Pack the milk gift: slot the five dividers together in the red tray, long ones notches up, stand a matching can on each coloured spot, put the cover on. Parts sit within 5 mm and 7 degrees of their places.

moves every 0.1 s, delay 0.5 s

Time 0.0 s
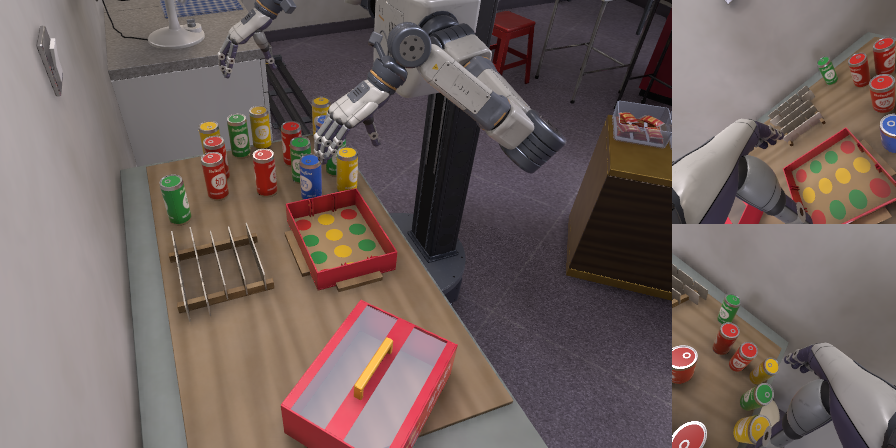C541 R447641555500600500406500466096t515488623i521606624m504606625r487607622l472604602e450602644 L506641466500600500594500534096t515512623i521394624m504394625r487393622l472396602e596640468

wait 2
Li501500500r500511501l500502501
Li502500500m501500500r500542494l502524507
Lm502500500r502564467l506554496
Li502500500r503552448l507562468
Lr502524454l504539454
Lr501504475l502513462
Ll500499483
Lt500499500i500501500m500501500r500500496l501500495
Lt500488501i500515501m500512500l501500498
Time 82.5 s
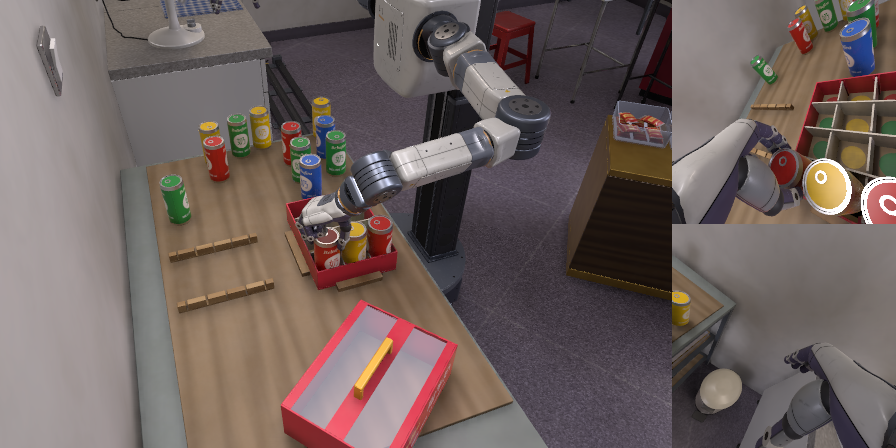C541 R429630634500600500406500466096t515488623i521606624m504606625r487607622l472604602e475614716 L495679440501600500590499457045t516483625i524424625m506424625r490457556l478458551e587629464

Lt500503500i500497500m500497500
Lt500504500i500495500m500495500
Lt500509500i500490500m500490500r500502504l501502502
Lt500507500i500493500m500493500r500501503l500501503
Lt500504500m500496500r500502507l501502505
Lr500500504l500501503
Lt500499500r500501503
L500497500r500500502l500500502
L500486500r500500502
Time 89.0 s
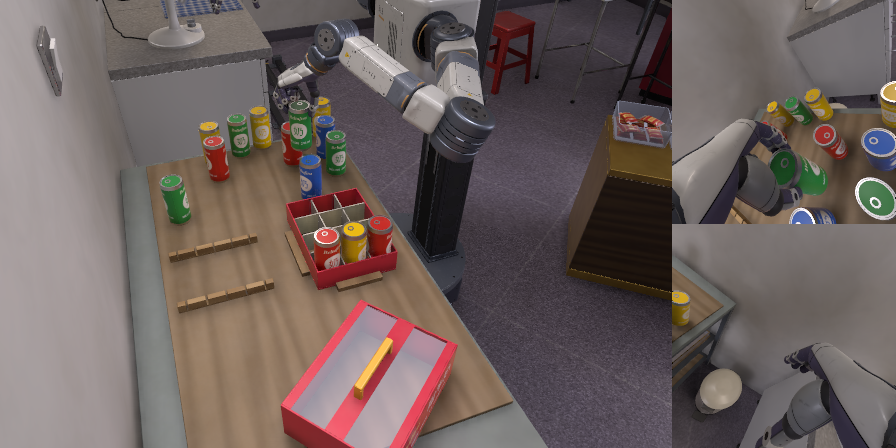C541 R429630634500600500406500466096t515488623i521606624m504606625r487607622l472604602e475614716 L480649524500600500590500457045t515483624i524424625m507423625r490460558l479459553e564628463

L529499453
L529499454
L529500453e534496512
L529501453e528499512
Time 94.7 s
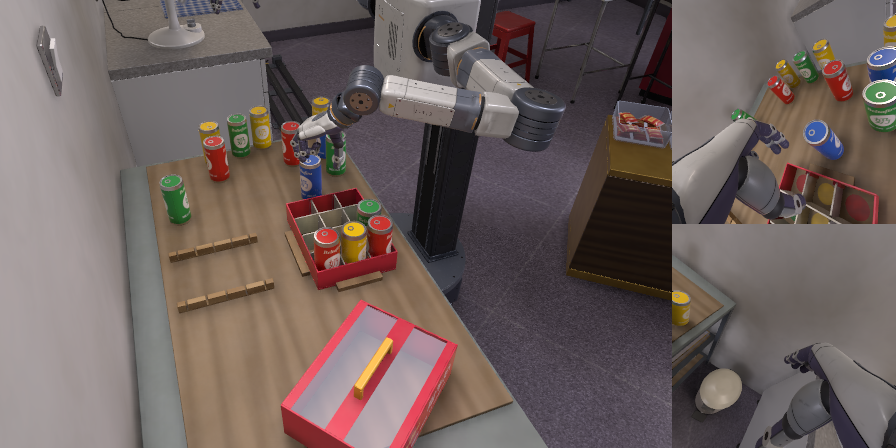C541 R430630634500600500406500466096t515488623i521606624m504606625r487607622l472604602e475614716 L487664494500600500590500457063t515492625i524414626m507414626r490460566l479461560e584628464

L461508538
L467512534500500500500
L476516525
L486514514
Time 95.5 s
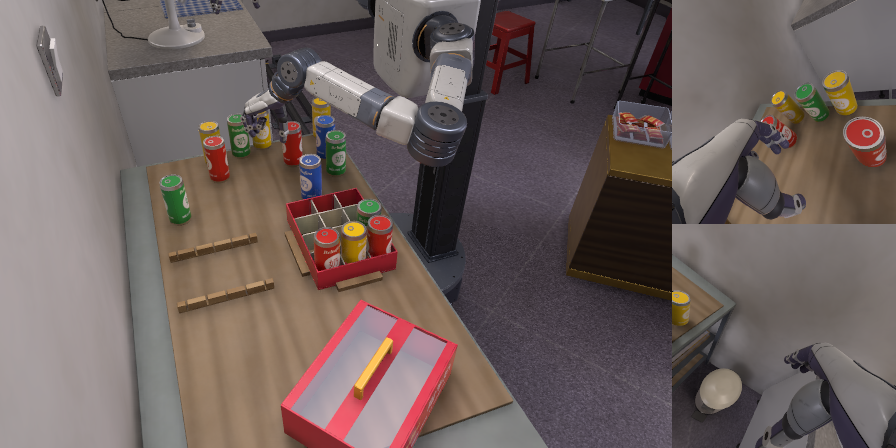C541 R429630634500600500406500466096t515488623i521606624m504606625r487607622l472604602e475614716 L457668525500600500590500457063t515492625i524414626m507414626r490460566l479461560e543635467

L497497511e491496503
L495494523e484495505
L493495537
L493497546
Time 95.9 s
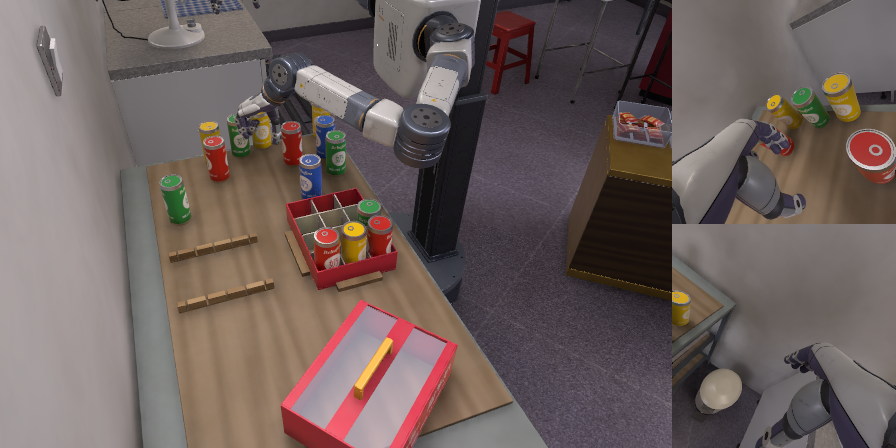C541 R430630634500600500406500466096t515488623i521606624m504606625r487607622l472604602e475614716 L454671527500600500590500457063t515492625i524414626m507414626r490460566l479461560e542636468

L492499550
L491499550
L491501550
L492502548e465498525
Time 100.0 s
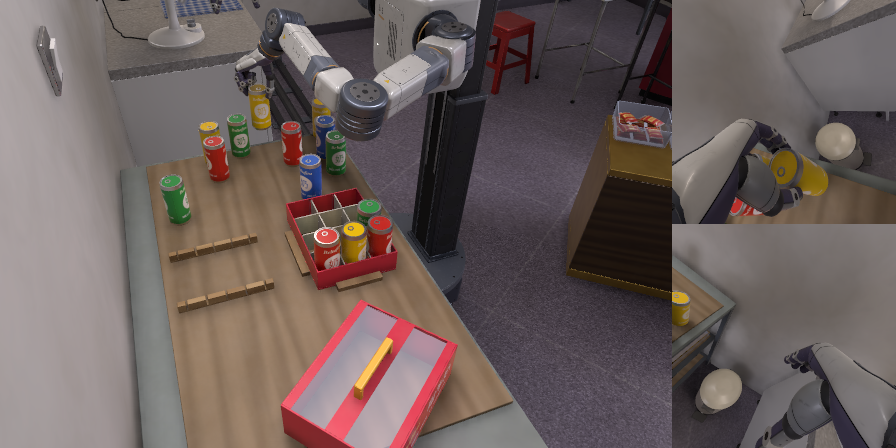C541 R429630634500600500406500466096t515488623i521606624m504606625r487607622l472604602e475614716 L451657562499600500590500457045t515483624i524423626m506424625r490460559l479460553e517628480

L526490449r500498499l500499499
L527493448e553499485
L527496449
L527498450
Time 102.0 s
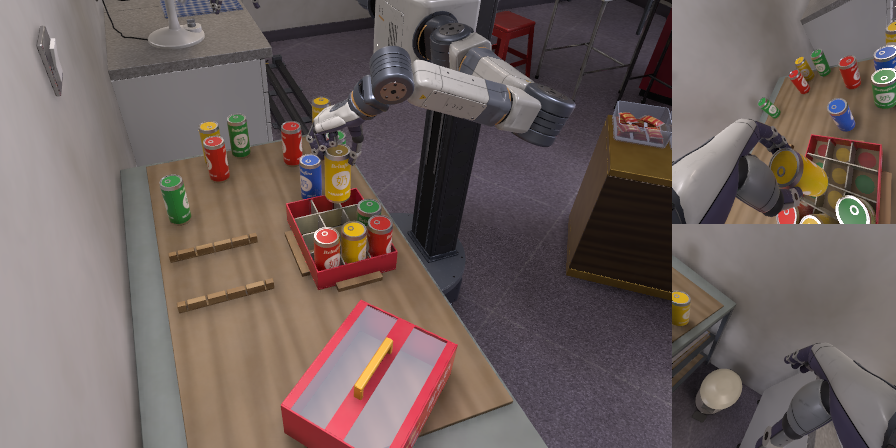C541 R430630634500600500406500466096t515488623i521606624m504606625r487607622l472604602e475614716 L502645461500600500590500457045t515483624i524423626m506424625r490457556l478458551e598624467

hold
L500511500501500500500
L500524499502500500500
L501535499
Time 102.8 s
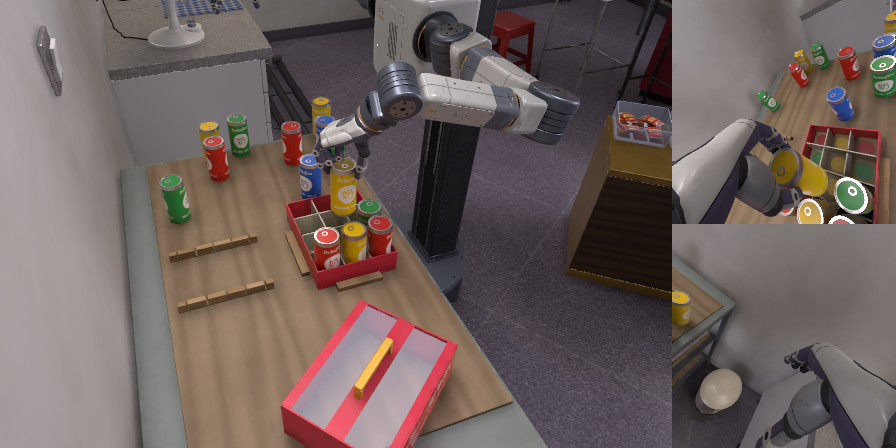C541 R429630634500600500406500466096t515488623i521606624m504606625r487607622l472604602e475614716 L504652459500600501590500456045t515483624i524423626m506424625r490457556l478458551e599623468

L500516500
L501520500
L501524500
L501522500
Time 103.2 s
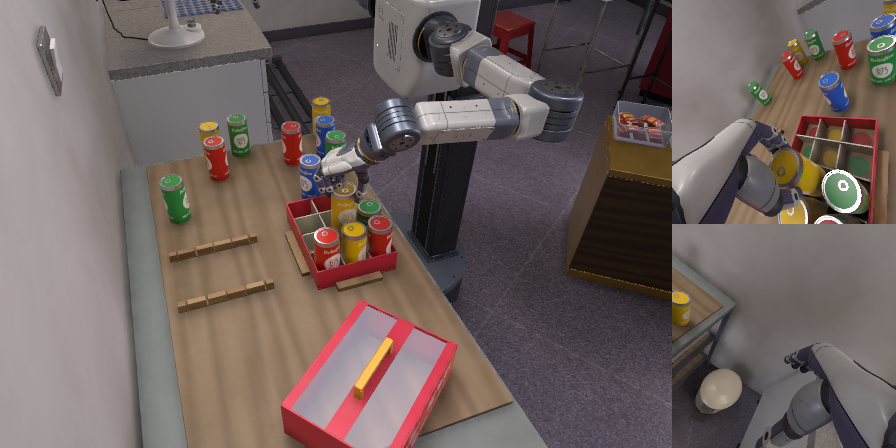C541 R429630634500600500406500466096t515488623i521606624m504606625r487607622l472604602e475614716 L504665459500600502590501456045t515483624i524423626m506424625r490457556l478458551e601623469

L500517500
L500509500
hold
hold
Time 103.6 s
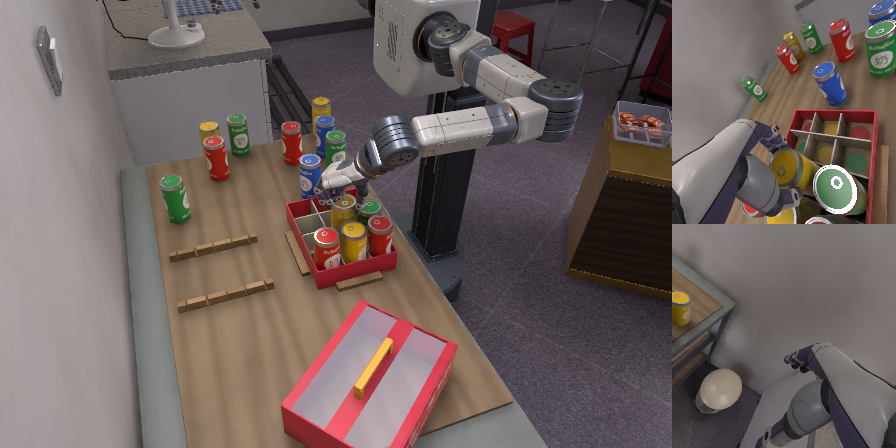C541 R429630634500600500406500466096t515488623i521606624m504606625r487607622l472604602e475614716 L504674459500600502590501456045t515483624i524423626m506424625r490457556l478458551e601623469

Lt501491499i500505499m500505499
Lt501500500i500501500m500501500
Lt500502500i500498500m500498500
Lt500504500i500496500m500495500
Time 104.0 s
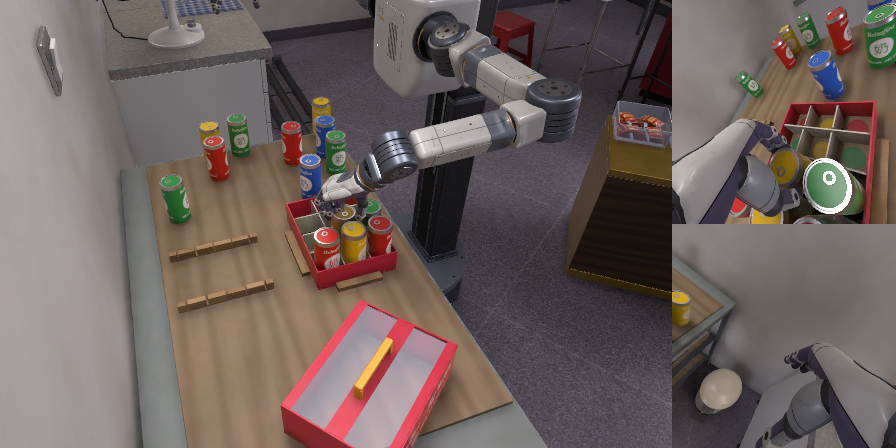C541 R430630634500600500406500466096t515488623i521606624m504606625r487607622l472604602e475614716 L504679459500600502590501456045t515483624i524423626m506424625r490457556l478458551e601623469

Lt500508500i500490500m500490500r500501502l500501501
Li500492500r500503503l501503503
Lt500505500i500495500m500495500r500502506l501502505
Lt500501500m500499500r500501504
Li500501500r500500503l500500502
Lr500500502l500499503
L500493500r500500502
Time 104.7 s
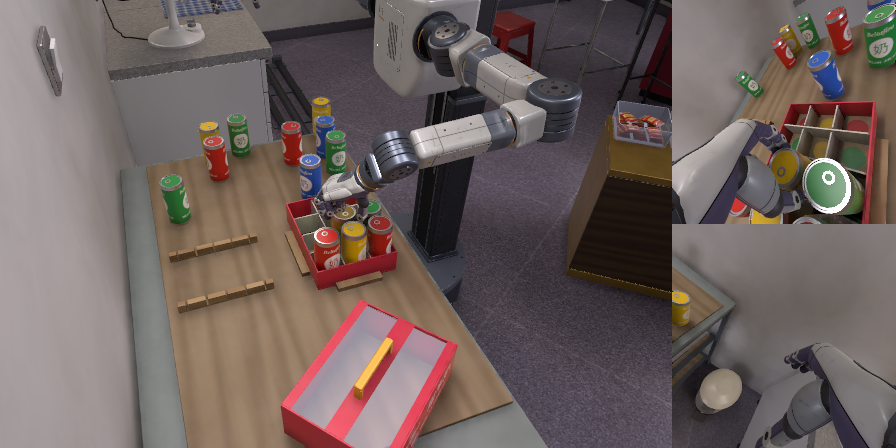C541 R430630634500600500406500466096t515488623i521606624m504606625r487607622l472604602e475614716 L504679459500600502590501456059t515490624i524416626m506416625r490458557l478459551e601623469

L500480500r500500502
L493469502r500500502l500500502
L481465506r500500502
L467473510r500500502
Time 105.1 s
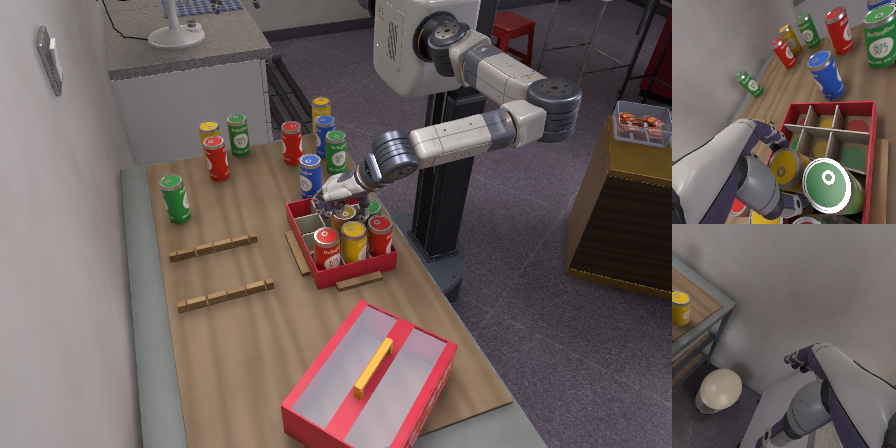C541 R429630634500600500406500466096t515488623i521606624m504606625r487607622l472604602e475614716 L504679459500600502590501456064t515493624i524414626m506414625r490459562l478461556e601623469

L455485513l501501501
Re500500499 L449495515e454511488
L447499516
L447499516
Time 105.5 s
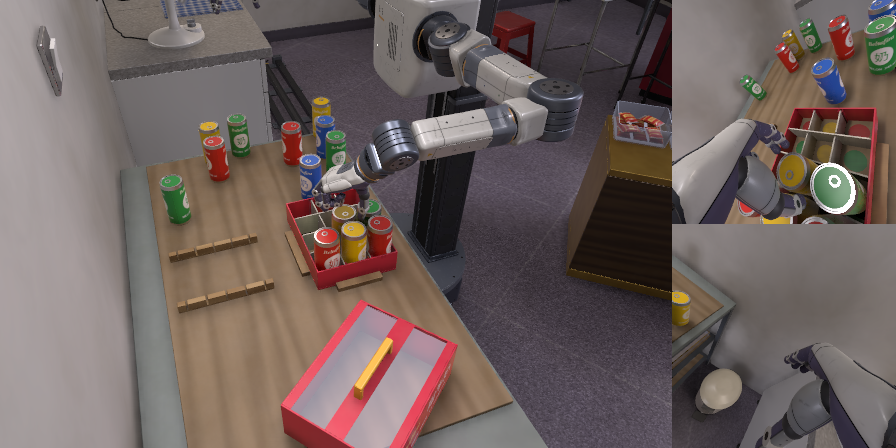C541 R430630634500600500406500466096t515488623i521606624m504606625r487607622l472604602e475614716 L502670459500600502590501457063t515492624i524414626m506414625r490459564l478460559e599624468

L447501517
L447500516
L447500516499499501500
L448500515
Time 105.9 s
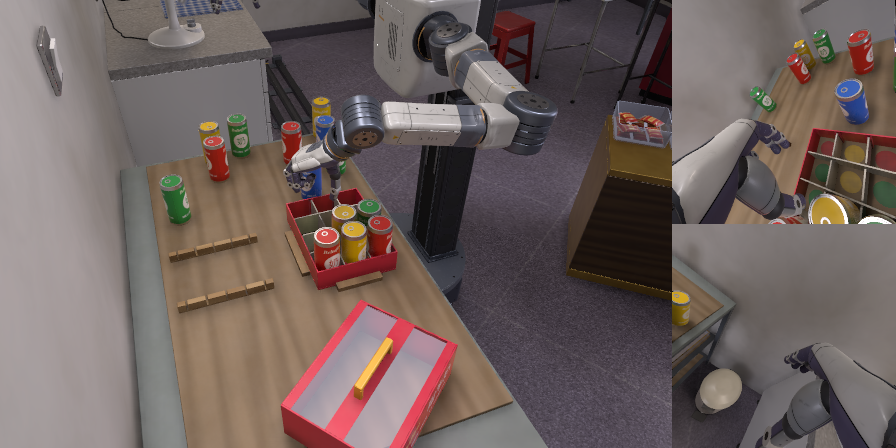C541 R429630634500600500406500466096t515488623i521606624m504606625r487607622l472604602e475614716 L484664464500600502590501457063t515492624i524414626m506414625r490460566l479461560e581628463

L448501516499500500500
L448501516
L448502516e448498517
L448503515e451495520
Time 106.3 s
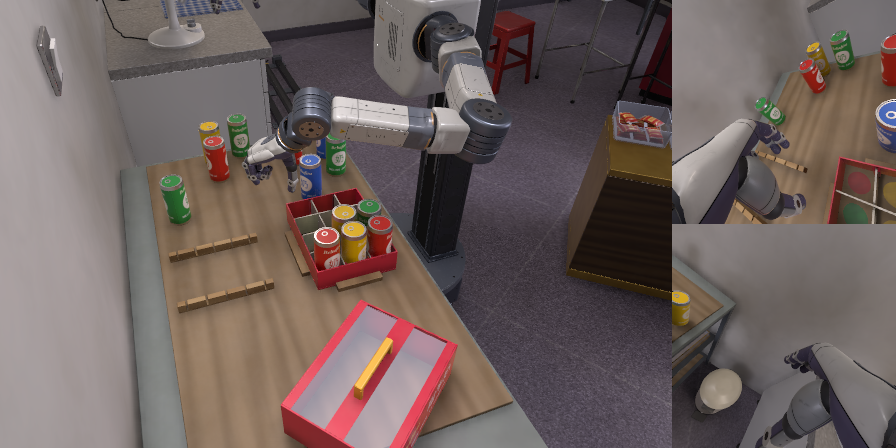C541 R429630634500600500406500466096t515488623i521606624m504606625r487607622l472604602e475614716 L462664471500600502590500457063t515492624i524414626m506414625r490460566l479461560e559631463

L447503515499500501500
L447505516
L448507516
L455511514
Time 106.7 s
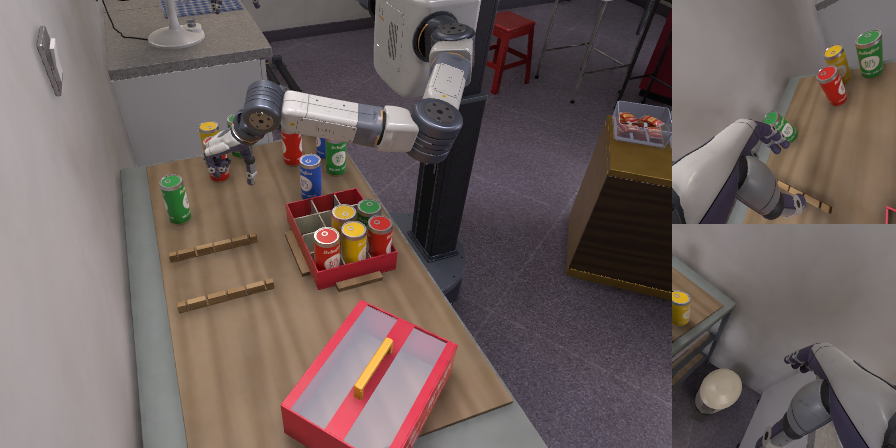C541 R429630634500600500406500466096t515488623i521606624m504606625r487607622l472604602e475614716 L440664478501600501590500457063t515492624i524414626m506414625r490460566l479461560e538632469

L466515510
L480514505
L491508502
hold
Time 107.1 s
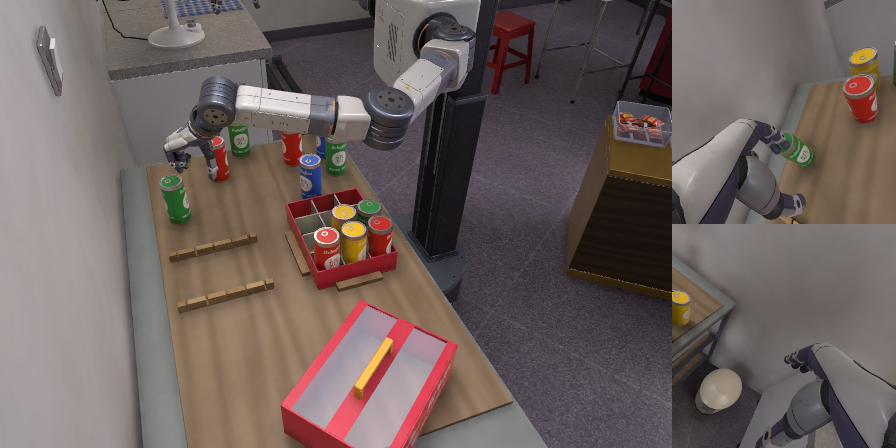C541 R429630634500600500406500466096t515488623i521606624m504606625r487607622l472604602e475614716 L419666484501600501590500457063t515492624i524414626m506414625r490460566l479461560e516631481

hold
hold
L501508500t500497500i500502500m500503500
L501516499499500500500t500495500i499501500l500500499
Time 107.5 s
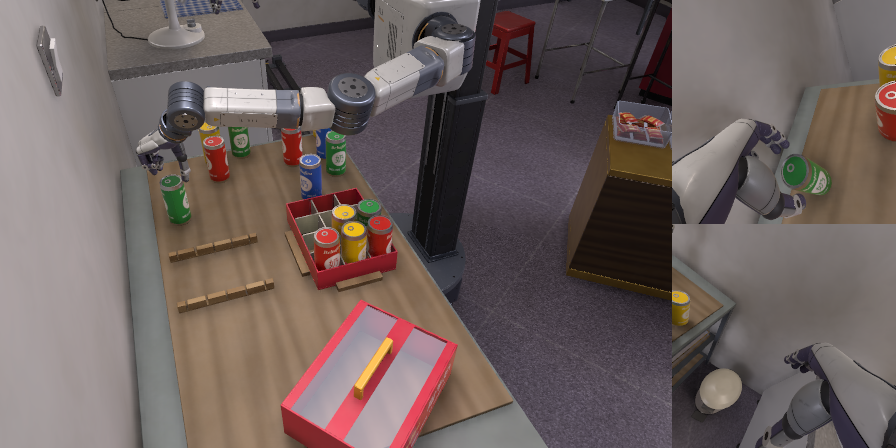C541 R429630634500600500406500466096t515488623i521606624m504606625r487607622l472604602e475614716 L406671488501600501590500457063t515492624i524414626m506414625r490460566l479461560e506631491

L501520499t500498500i500502500l500500499
L500518500t500494500i500502500m500503500
L500512500t500501500i500501500m500501500l500500501
Lm500499500l500500501
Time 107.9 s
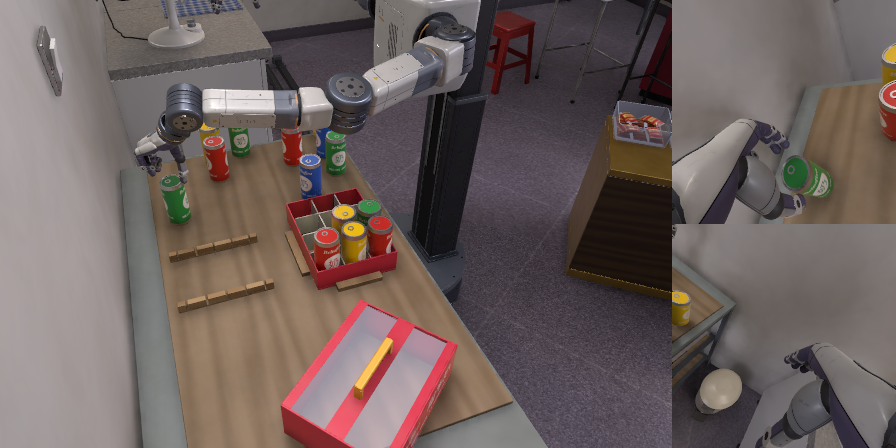C541 R430630634500600500406500466096t515488623i521606624m504606625r487607622l472604602e475614716 L406671488500600501590500457063t515492624i524414626m506414625r490460566l479461560e506632491

Lm500499500
hold
hold
Lt500495500i500504500m500505500
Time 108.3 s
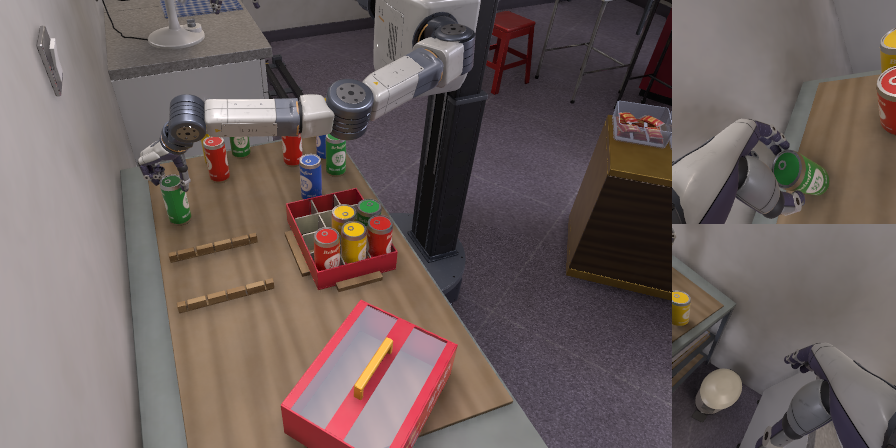C541 R429630634500600500406500466096t515488623i521606624m504606625r487607622l472604602e475614716 L406679488500600500590500457055t516488624i524417626m506418625r490460566l479461559e506635491

L500501500
Li500504500m500505500
Lt500496500i500505500m500505500
Lt500496500i500505500m500505500
Lt499500500i500501500m500501500
L500500500t500493499i500503499m500503499r500500499l500500499
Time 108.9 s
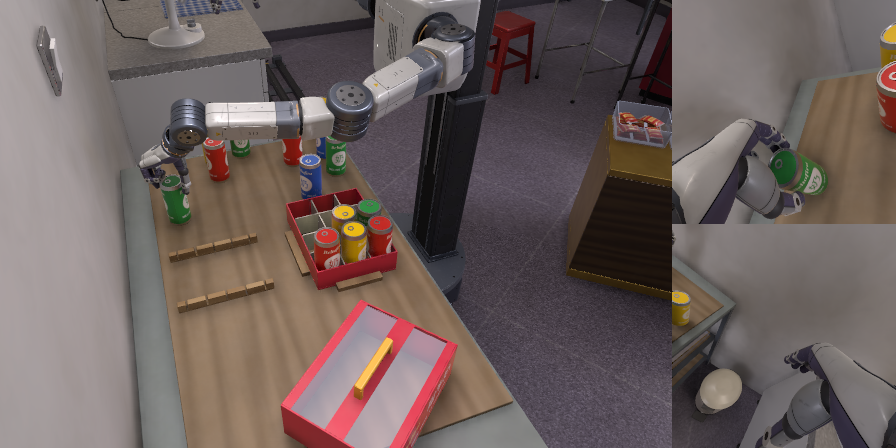C541 R429630634500600500406500466096t515488623i521606624m504606625r487607622l472604602e475614716 L406679488500600500590500457054t515488624i524418626m506419626r490460566l479461560e506635491

Lt501485498i499506499m500506498r500500497l501500497
Lt501480496i499509498m500509497
L500498500r500500497
L500485500t501481496i499511498m500510497r500500497l501500497
L502469499
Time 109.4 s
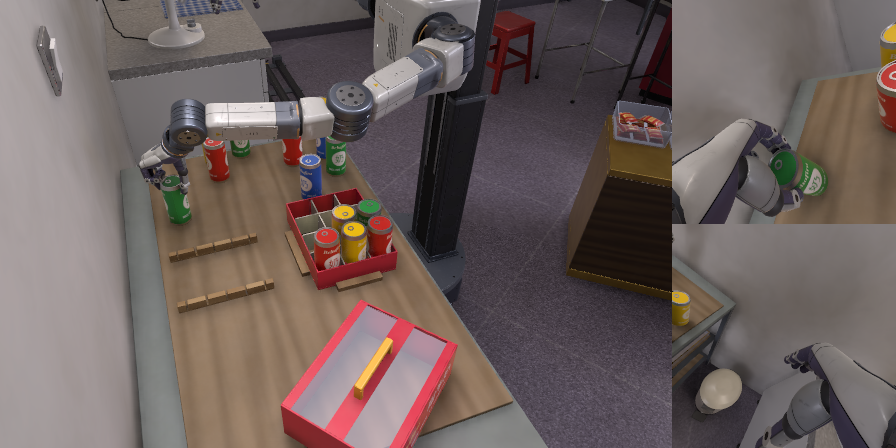C541 R430630634500600500406500466096t515488623i521606624m504606625r487607622l472604602e475614716 L406680488500600500590500457046t515484624i524423625m506423625r490460565l479461559e506635491

L508455497r500500497e507476490
L516449494i499510499r500500497l500500498
L527450489
L536458486r500499497l500500498
L544468482
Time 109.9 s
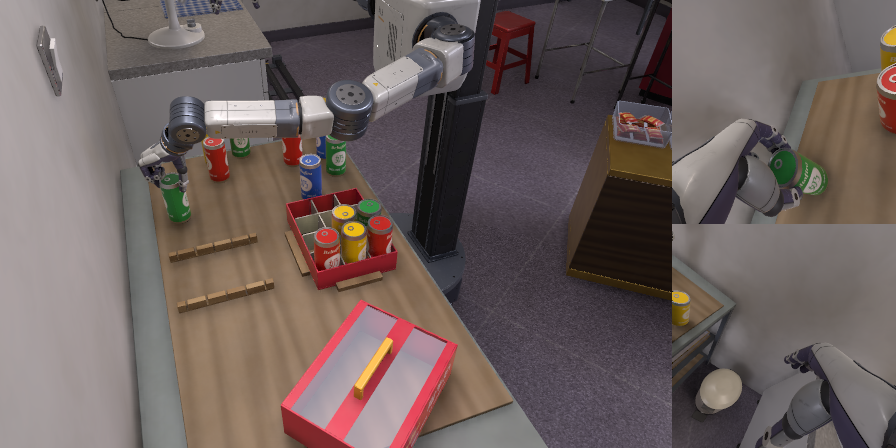C541 R429630634500600500406500466096t515488623i521606624m504606625r487607622l472604602e475614716 L406674488500600500590500457045t515483624i524423625m506424625r490460561l479461555e506633490

L548476481
L552483480r499499499l500499499
L553488479
L554493478501500499500e550502479
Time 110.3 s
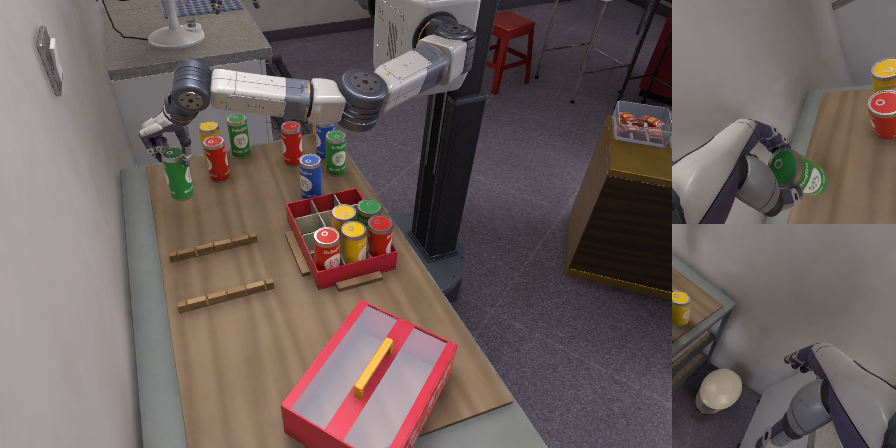C541 R429630634500600500406500466096t515488623i521606624m504606625r487607622l472604602e475614716 L416655484500600499590500457045t515483624i524423626m507424625r490460558l479461553e516625482

L554496479t502481497r500498499l500499499e551501482
L554498479e552501486
L554499479
L553499479
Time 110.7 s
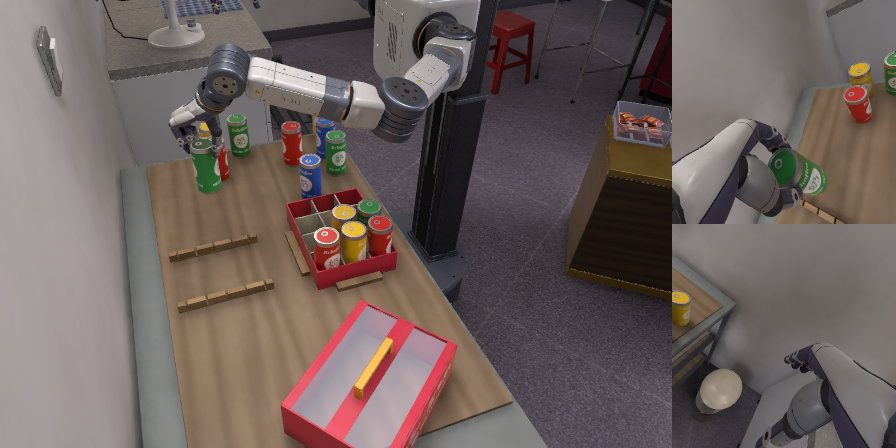C541 R429630634500600500406500466096t515488623i521606624m504606625r487607622l472604602e475614716 L437648476500600499590500457045t515483624i524423626m507424625r490459557l479460552e534625470

L553498479
L553499479
L552499479
L545499482
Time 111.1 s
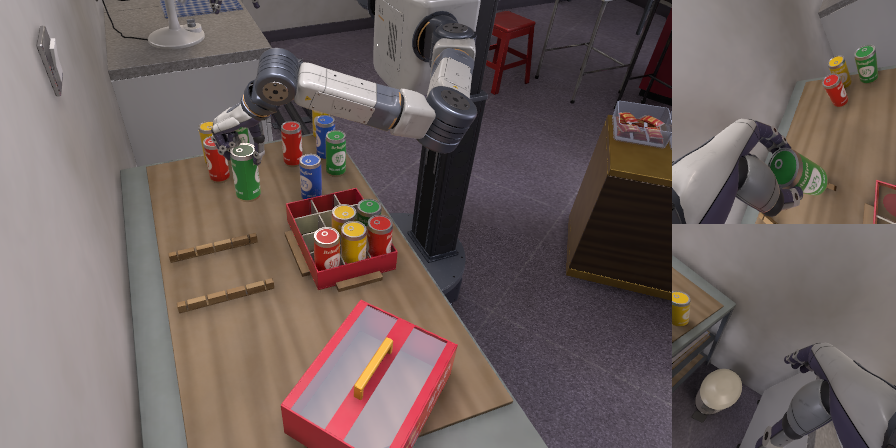C541 R430630634500600500406500466096t515488623i521606624m504606625r487607622l472604602e475614716 L459647467500600500590500457045t516483624i524423626m507424625r490457556l478459551e556626464

L535499486
L519499493
L506499498
L500499500
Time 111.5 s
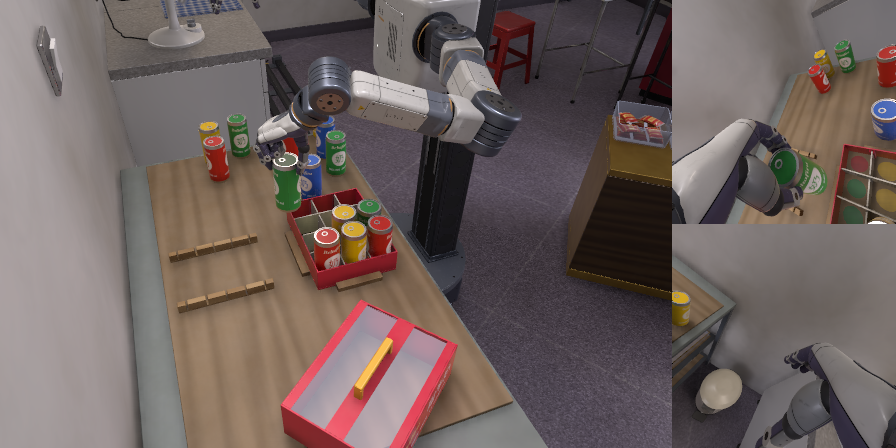C541 R429630634500600500406500466096t515488623i521606624m504606625r487607622l472604602e475614716 L481647458500600500590500457045t516483624i524423626m507424625r490457556l478459551e575626463

hold
hold
L500511499
L500525499501500499500
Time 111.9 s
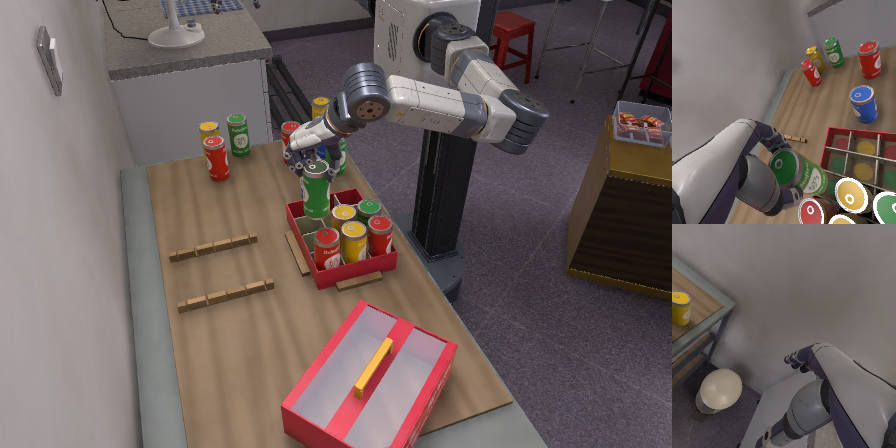C541 R430630634500600500406500466096t515488623i521606624m504606625r487607622l472604602e475614716 L490647454500600500590500457045t516483624i524423626m507424625r490457556l478459551e583626464

L500536499
L500539499
L501534500
L501524501
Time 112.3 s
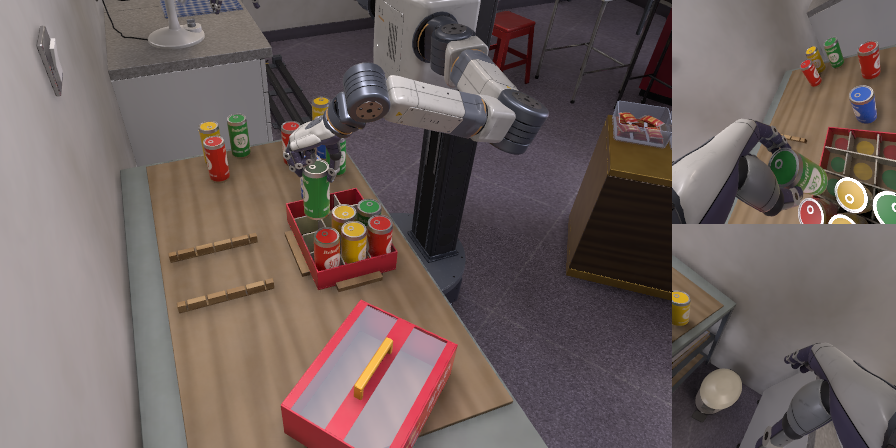C541 R430630634500600500406500466096t515488623i521606624m504606625r487607622l472604602e475614716 L490648454500600500590500457045t516483624i524423626m507424625r490457556l478459551e584626464

L500517501
L500516500
L500521500
L500524500
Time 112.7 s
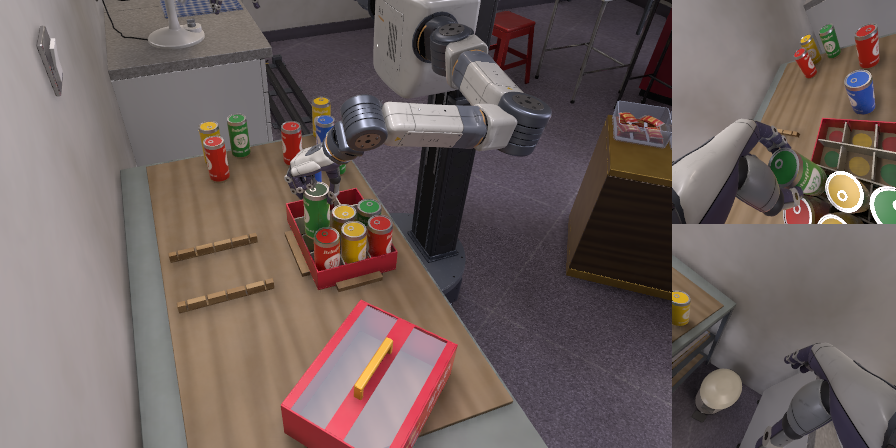C541 R429630634500600500406500466096t515488623i521606624m504606625r487607622l472604602e475614716 L490663454502600501590499457045t516483624i524423626m507424625r490457556l478459551e586628464

L501522500
L501517500
L500509500
hold
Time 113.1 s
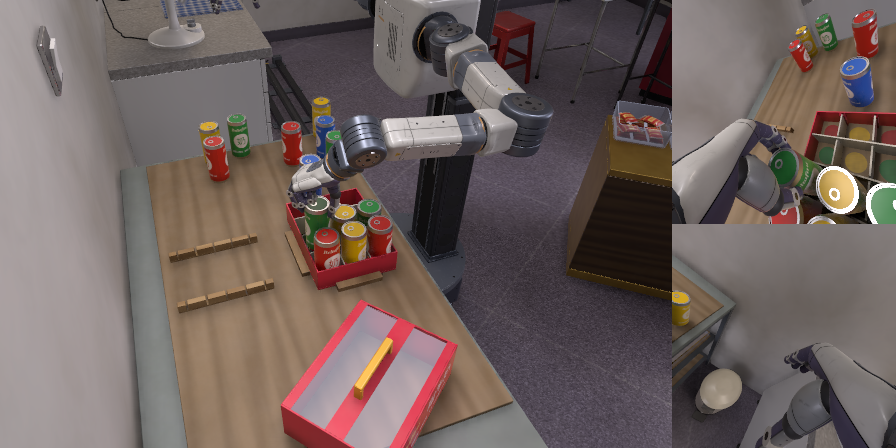C541 R429630634500600500406500466096t515488623i521606624m504606625r487607622l472604602e475614716 L490671454501600501590499457045t516483624i524423626m507424625r490457556l478459551e587628464

hold
hold
Lt500490498i499505499m500505499
Lt499500500i500501500m500501500
